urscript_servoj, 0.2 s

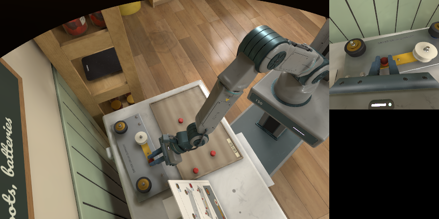R joints 15 45 4 108 -154 30 -17, 705 -179 43, 74 -35 -57, -43 -90 0, 20. Torso joints 520. Base. Camera 799 107 919, -28 -42 -86, -75 66 -8
servoj([0.2564, 0.7819, 0.0650, 1.8773, -2.6827, 0.5153, -0.3048])
rq_move(210)
set_torso([0.520])
set_base([0.000, 0.000, 0.0000])

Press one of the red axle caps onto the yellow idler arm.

servoj([0.2544, 0.7754, 0.0626, 1.8784, -2.6792, 0.5097, -0.3082])
rq_move(255)
set_base([0.000, 0.000, -0.0005])
